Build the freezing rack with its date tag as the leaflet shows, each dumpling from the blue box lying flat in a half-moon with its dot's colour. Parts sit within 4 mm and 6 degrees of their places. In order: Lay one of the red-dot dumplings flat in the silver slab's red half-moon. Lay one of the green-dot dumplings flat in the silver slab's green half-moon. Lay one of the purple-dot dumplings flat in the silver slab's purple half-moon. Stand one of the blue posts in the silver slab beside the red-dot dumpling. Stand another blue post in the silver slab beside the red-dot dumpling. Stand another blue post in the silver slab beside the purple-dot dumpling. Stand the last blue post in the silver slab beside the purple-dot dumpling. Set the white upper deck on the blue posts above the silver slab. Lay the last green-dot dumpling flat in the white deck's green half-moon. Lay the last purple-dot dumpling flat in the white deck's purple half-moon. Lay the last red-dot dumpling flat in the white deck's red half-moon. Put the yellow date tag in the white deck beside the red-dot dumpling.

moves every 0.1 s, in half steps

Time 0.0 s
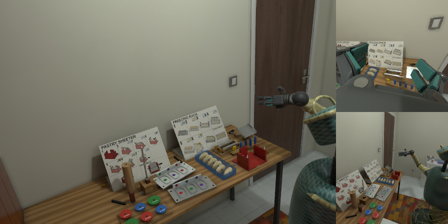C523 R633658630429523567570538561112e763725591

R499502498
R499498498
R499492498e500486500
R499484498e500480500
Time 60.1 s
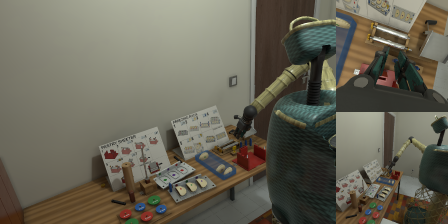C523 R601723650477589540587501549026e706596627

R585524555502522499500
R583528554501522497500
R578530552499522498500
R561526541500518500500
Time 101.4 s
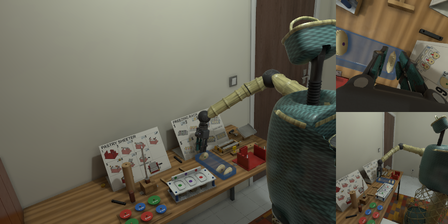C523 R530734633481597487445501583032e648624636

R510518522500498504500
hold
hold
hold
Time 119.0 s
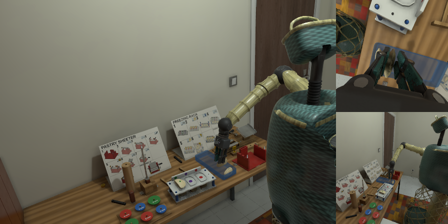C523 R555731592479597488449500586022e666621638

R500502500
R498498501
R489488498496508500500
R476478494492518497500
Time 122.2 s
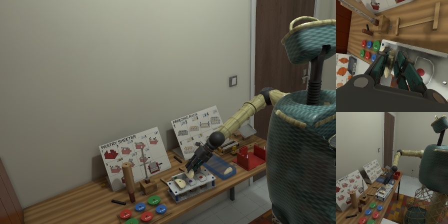C523 R508721564430571495567568530022e643653635

R500502500
hold
R501504502
R501516502
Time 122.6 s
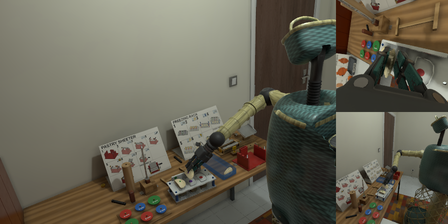C523 R508722564430571495567568530022e643653635

R500530500
R500534500498502501500
R500532500
R500528500500500500500
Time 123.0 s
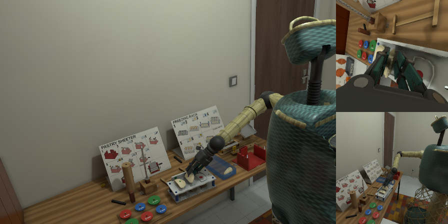C523 R508729564429571495567569529022e644659634

R500520500
hold
R500504500
hold
hold
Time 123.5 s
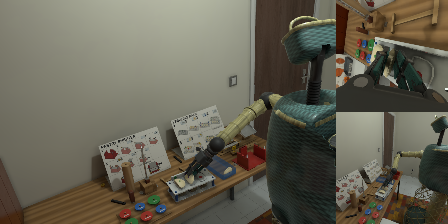C523 R508731564429571495567568529022e644660634

R499502498500500500510
hold
hold
hold
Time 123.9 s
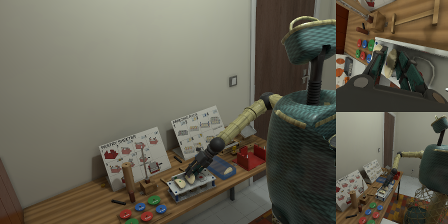C523 R508731564429571495567568529032e643660634

R505502502
R515500505
R523498508
R526498512
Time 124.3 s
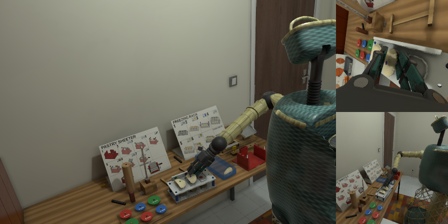C523 R512730566429571496567568529032e647660634

R526500512
R523500510
R515500505
R507502502
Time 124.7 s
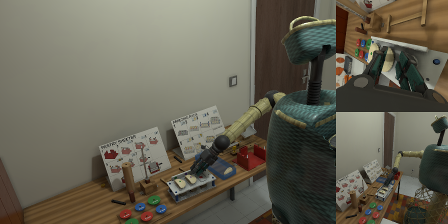C523 R516730568429571495567569529032e652659636

R495502498
R484502493
R479500491
R481500490
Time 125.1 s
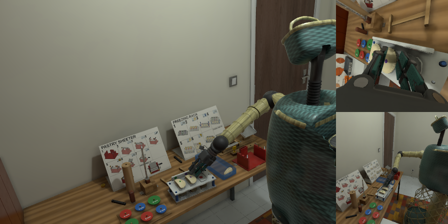C523 R513730566430571495567568529032e649659635

R486500492
R493502498
hold
hold
hold
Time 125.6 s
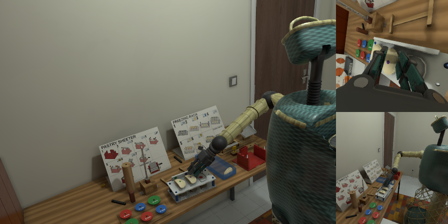C523 R511729566429571495567568529032e647659635

hold
R507480502
R517456506
R524446508501492497500
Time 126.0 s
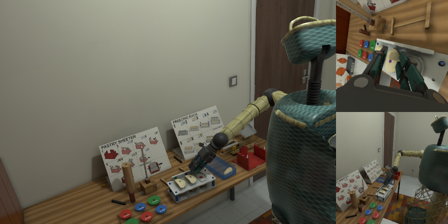C523 R514723567430571495567568530032e649656636

R527450504503482492500
R530470506505474490500
R536492503506468487500
R541504506508464486500
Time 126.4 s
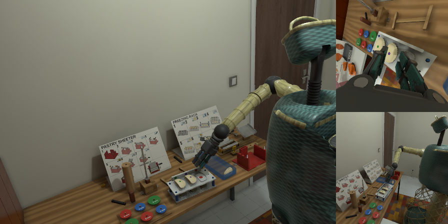C523 R521718568437576485564562546032e652636637

R544506509508464488500
R546508513508464488500
R548508514508464488500
R546510514511464489500
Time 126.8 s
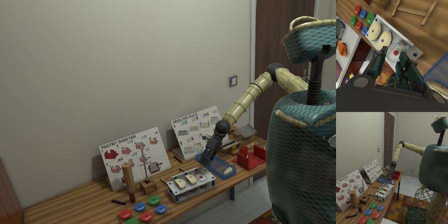C523 R531719570448582475553553566032e652615635

R546512514511464489500
R546514514512464491500
R545516517512464491500
R542516516512464493500
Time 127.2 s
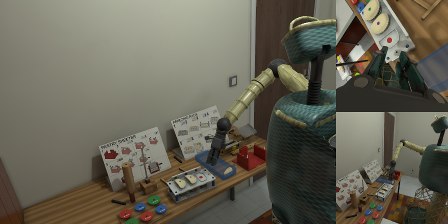C523 R540721574459587471538545581032e656609634

R540516515512464493500
R537518514513464495500
R535518512514464497500
R533518513514464497500
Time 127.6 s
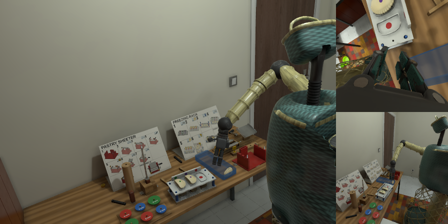C523 R549724577470591470515535592032e660611635

R531516514514466497500
R527516513515466499500
R526518512515464501500
R524518512513464501500
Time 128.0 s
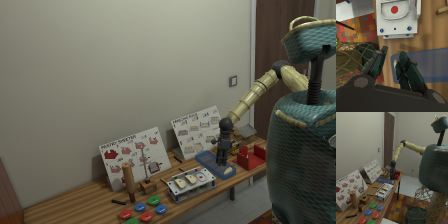C523 R556728580478594474486523596032e662612636

R521518511513466501500
R521518509513466501500
R519518510514466503500
R514516509513466506500
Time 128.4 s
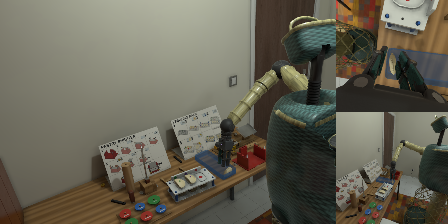C523 R560731582482596478464514592032e662612636

R514516509513464506500
R514518508513466506500
R513516506511468506500
R510514505508474505500
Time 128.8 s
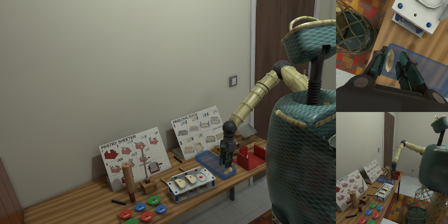C523 R563735584482597483438503579032e663612636

R507510506506482504500
R503506503503490503500
R500502500502496499500
hold
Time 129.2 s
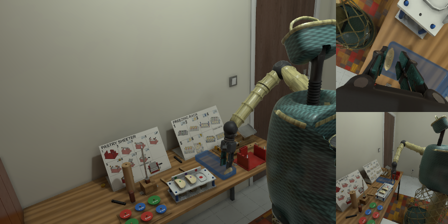C523 R564736585482597484433500574032e664612636

hold
R500502500500502500482
hold
hold
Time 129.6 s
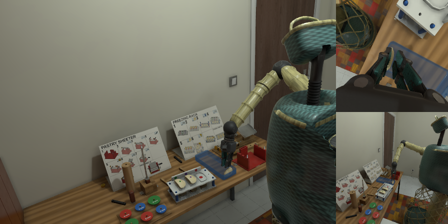C523 R564736585482597484434500575014e663612636

hold
R499506498
R499522498500498500500
R501538497
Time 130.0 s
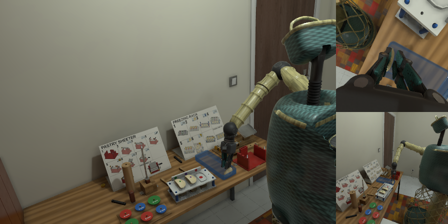C523 R563739585482597484433500574014e663613636

R501540497500498500500
R499530498
R497514503
R494506507
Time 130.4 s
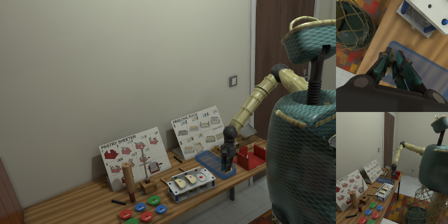C523 R563744585482597484433500574014e660617636

R492502507
R492502507
R492502507
R492502507
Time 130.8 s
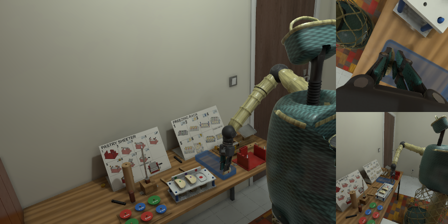C523 R562744587482597484433500574014e660618636

R492502507
R492502507
R495494504
R500484500500500500518
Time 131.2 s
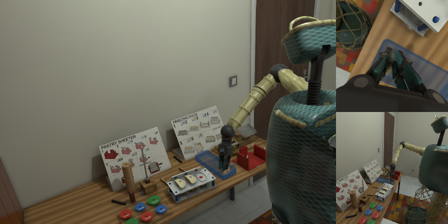C523 R560742588482597483433500574014e659617636

R503474497
R501470497e516484498
R500480500
hold
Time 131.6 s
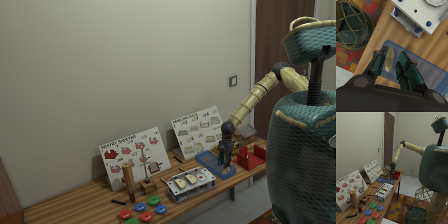C523 R561737588482597484433500574032e662615636

hold
R499502498
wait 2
R500506500500496500497
R499510498500490500500
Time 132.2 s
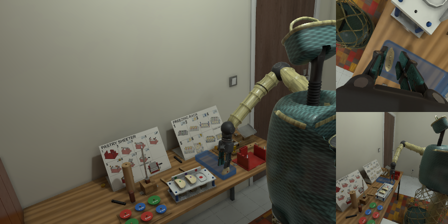C523 R561738588482597483432500573030e662615636

R497516499500488500500
R498520501500490500500
R500528500500494500500
R500534500
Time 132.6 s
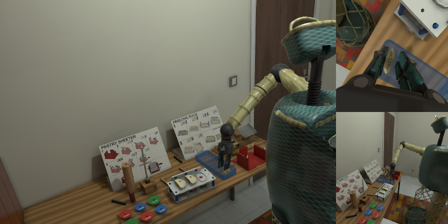C523 R560742588484597482426500568029e660618637

R499532498
R499524498
R500514500
hold
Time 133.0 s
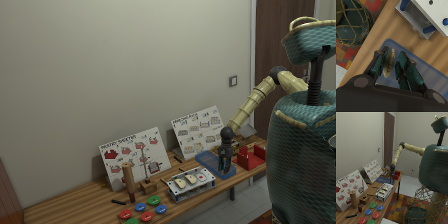C523 R560747588484597482426500568029e659621637

hold
R500502500500500500491
hold
hold
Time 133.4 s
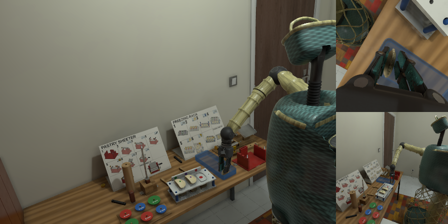C523 R560747588484597482426500568023e659621637

hold
hold
R499502498
R499500498
R501490497
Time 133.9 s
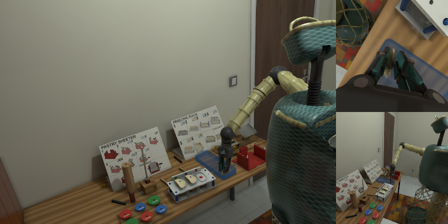C523 R560747588484597482426500568022e659621637

R501474497
R501458497
R500448500
R500446500
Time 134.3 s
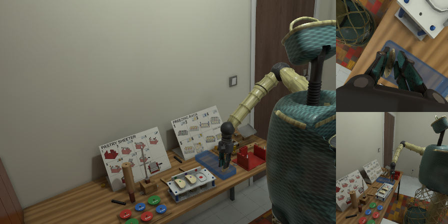C523 R561738587484597482426500568022e661615636

R500452500
R499474498
hold
hold
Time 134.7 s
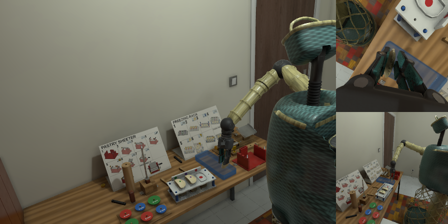C523 R561731587484597482426500568022e664611635

R500502500
R499500498500502500500
R497496493497508499500
R495492487496518495500
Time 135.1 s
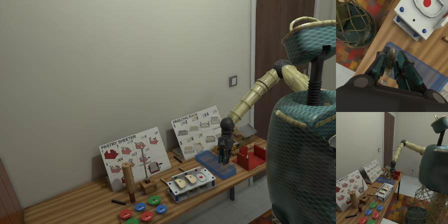C523 R561731586484597481430502571022e663611635

R495486482493526494500
R493484477491530493500
R493484477489534494500
R493484477489534494500
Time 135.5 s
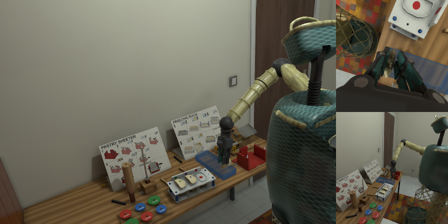C523 R559727582484596479446509584022e662608635

R492484479489534494500
R490486480489534494500
R491488482488534496500
R491488482488534496500
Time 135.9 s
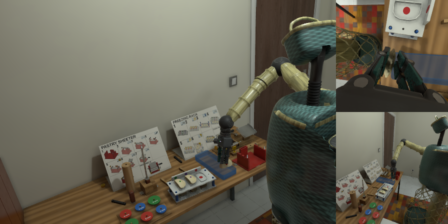C523 R557724578482595475470519594022e661607634

R492488484486534497500
R490490485487534499500
R489492487487534501500
R487492488487534501500
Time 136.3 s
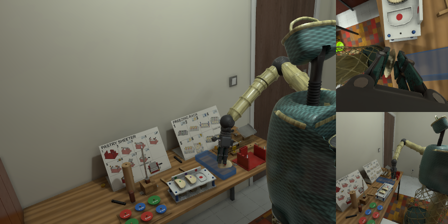C523 R555721574476592470499530595022e662606634

R487492488487534501500
R487494488487534501500
R487496488488534502500
R486496491488534502500
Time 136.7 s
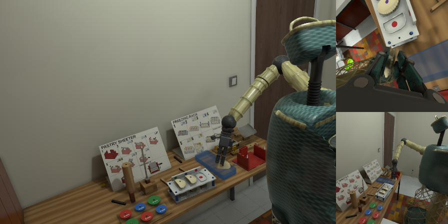C523 R552719572467589469523539589022e662604633

R486496491487534505500e504494499
R486498491487534505500
R484500491490534506500
R482500492490534506500
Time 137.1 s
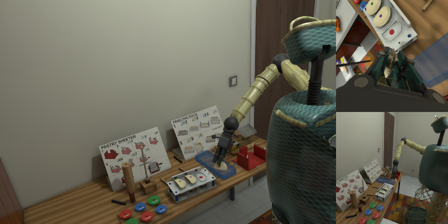C523 R548719570455585471543548576022e661601633

R479502491490534506500e510522509
R482504492490534508500
R482506492491534510500
R478506493491536510500
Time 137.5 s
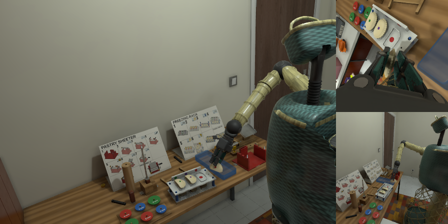C523 R544719568444580478557557559022e665613636

R476506492491536510500
R476508492492534512500
R476508494492534512500
R479510495494534511500
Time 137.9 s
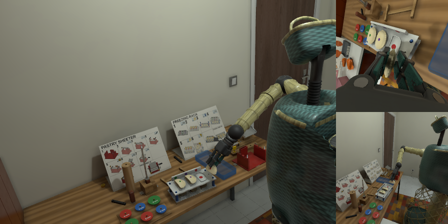C523 R540720567435575487565564541022e670637639

R483508494495528510500
R485506495497520508500
R493504498500510504500
hold
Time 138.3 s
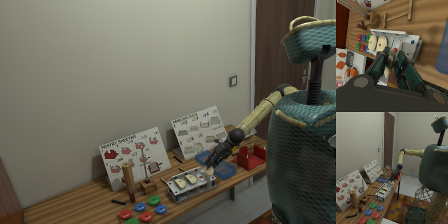C523 R537721566430571495567568529022e670651638

hold
hold
R477502507
R454504515
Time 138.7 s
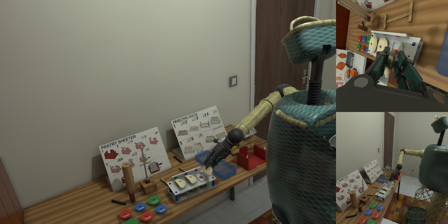C523 R534721568430571495567568529022e669651638

R443508520
R445514519
R466530511
R489542504
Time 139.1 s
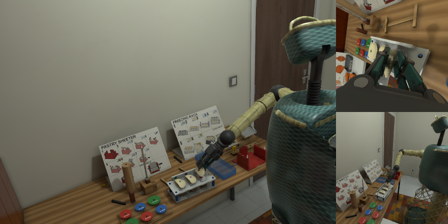C523 R524726571430571495567568529022e661652638

R500540500
R502528499
R499514498
R499506498
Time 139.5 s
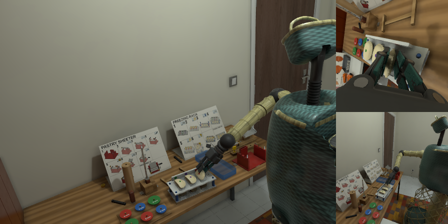C523 R524731571430571495567568530022e661657637

hold
hold
R500502500500500500510
hold
hold
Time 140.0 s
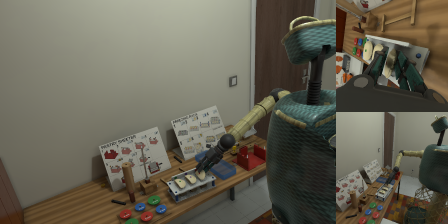C523 R524731571430571495567568530028e661657637

hold
R502502499
R510500503
R518498508
